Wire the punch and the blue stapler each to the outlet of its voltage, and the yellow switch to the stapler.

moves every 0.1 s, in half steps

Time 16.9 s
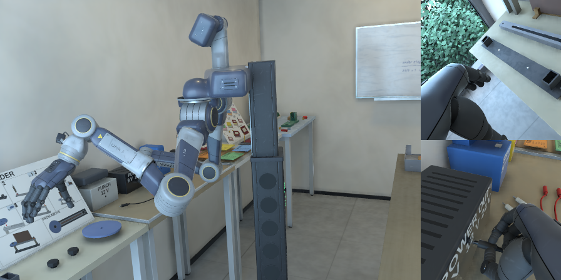C512 R407642727453585525546499589001t517535606i519556608m507545563r490543556l478542551e494617673 L388590505494600502570503571096t515512623i521394624m504394625r487393622l472396602e472584505

Rt502512494i502488493
R495498503t503519489i504482488m500500501r500500501l501500501
R491496503t503522486i503479484
R487496500m500501500r500500499
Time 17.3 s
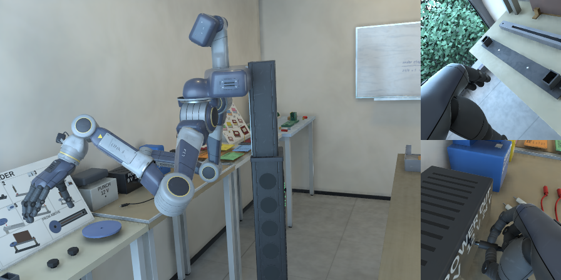C512 R407642728453585525546499589000t515536606i519556609m507545564r490543557l478542552e493617674 L388590506493600502570503571096t515512623i521394624m504394625r487393622l472396602e471584505

R487498502t506522486r500500499l500500499
R487498502
R484496503t506521487
R482496505
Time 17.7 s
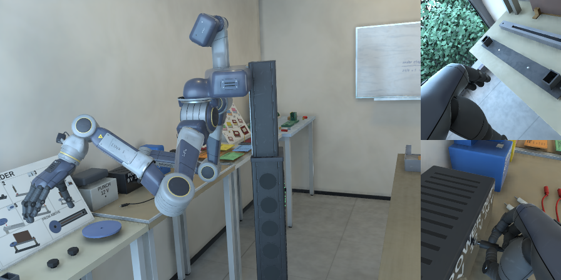C512 R406642728454585525546499589000t515536606i518556609m507546563r490543556l478542551e492616674 L388590505493600502570503571096t515512623i521394624m504394625r487393622l472396602e471584505

R480496504
R478494504
R480496502
hold
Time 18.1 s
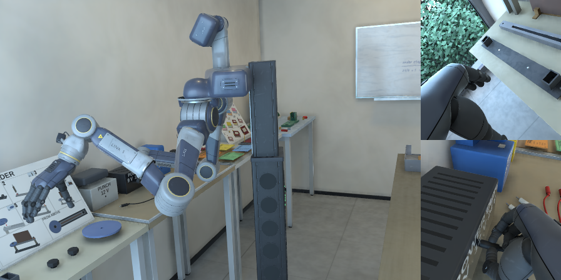C512 R405642728454585526547499588000t515536606i518557609m507546563r490543556l478542551e490616674 L388590505493600502570504571096t515512623i521394624m504394625r487393622l472396602e471584505

hold
hold
R489496501t504516491i504483489
R496496499t501506498i501493497
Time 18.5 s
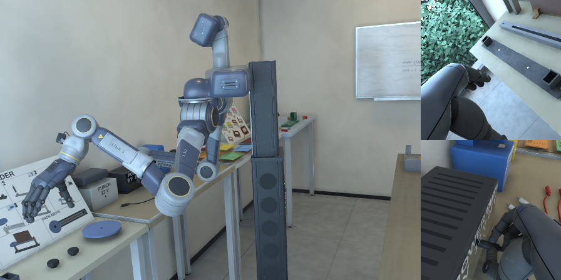C512 R405642728453585526547499588000t515536606i518557609m507546563r490543556l478542551e490616674 L388590505493600502570504571096t515512623i521394624m504394625r487393622l472396602e471584505

R498498499t500499500i500501500
R498496499t500497500i500502500
R501490496t500496500i499503500
R508480494t500495500i500504499
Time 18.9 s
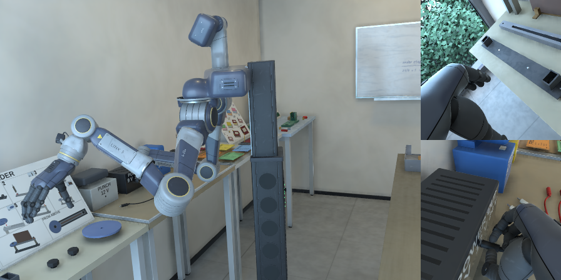C512 R405640728453584525546499589005t515533605i518560609m507546563r490543556l478542551e491616674 L387590505494600501570503571096t515512623i521394624m504394625r487393622l472396602e471584505

R524466491500494500500t501496501i499507499m500499505r500498504l500498504
R536454484500486500500t502497501i500505499m500498507r500499504l500499503
R541456471499474502500m500498507r500498507l501498506
R537464455499462502500i500500499m500500505l501500503
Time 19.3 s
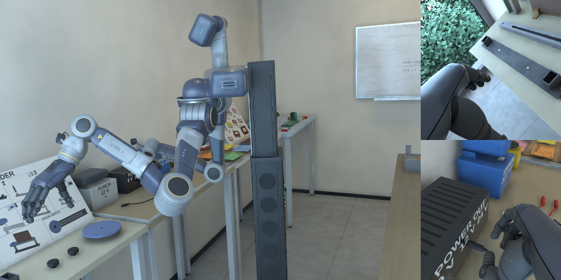C512 R412631722449584518532500595010t516530606i518565608m507543570r490541562l478540556e499617672 L388590505494600502570503571096t515512623i521394624m504394625r487393622l472396602e472584505

R520482437500456500500t501500500i500499500m500500504r500500503l500500503
R499498422500454500500r500500502l500500502
R487506412500454500500t501500500r500500502
R484508409499454502500
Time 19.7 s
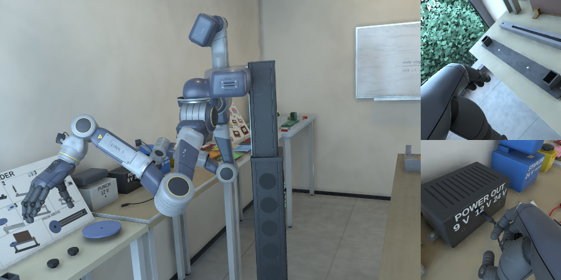C512 R411631704446584500498499600009t517530606i518565608m507543574r490540565l478540558e511618668 L387590505494600502570503571096t515512623i521394624m504394625r487393622l472396602e472584505

R484508409497454501500r500500502l501500501
R484508409497454501500r500500501
R484508411499456502500
R482512415500456500500
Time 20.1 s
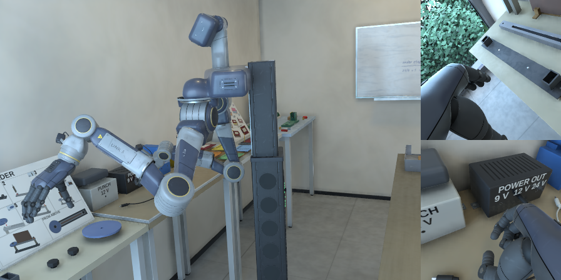C512 R408632686448584483469500595009t518530606i518565608m507543574r490540566l479540559e518617668 L388590505494600502570503571096t515512623i521394624m504394625r487393622l472396602e472584505

R481524431500460500500
R480538450497468501500
R486538472497480501500
R490528491500490500500
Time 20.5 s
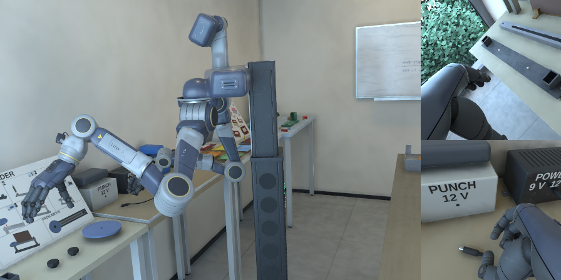C512 R404640673454584471446500584009t518530606i518565608m507543574r490540566l479540559e519617668 L387590505494600502570503571096t515512623i521394624m504394625r487393622l472396602e471584505

R496514499500496500500
hold
hold
R496508499
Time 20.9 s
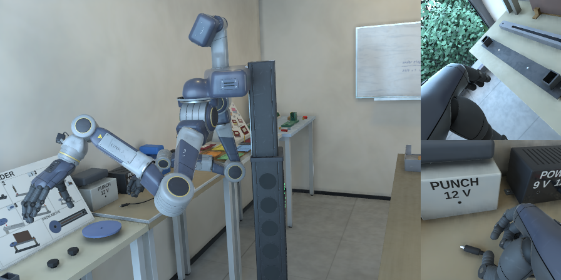C512 R403641673454584470446500584009t518530606i518565608m507543574r490540566l479540559e518617668 L388590505494600502570503571096t515512623i521394624m504394625r487393622l472396602e472584505

R488520492500498500500
R479530487
R477536487500498500500
R485532489
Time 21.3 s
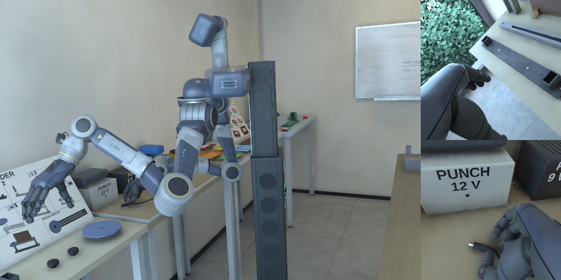C512 R398648670455584470444500583009t518530606i518565608m507543574r490540566l479540559e515617669 L387590505494600502570503571096t515512623i521394624m504394625r487393622l472396602e471584505

R492524493
R497516497
R500508500
R501504503
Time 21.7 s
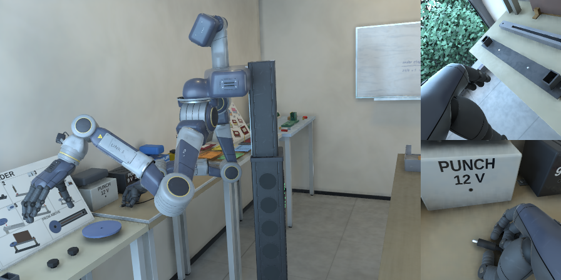C512 R397651669455584470444500583009t518530606i518564608m507543574r490540566l479540559e514617669 L388590505493600502570503571096t515512623i521394624m504394625r487393622l472396602e472584505

Rl500499501
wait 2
Rt499505500i500495500
hold
Rt500504500
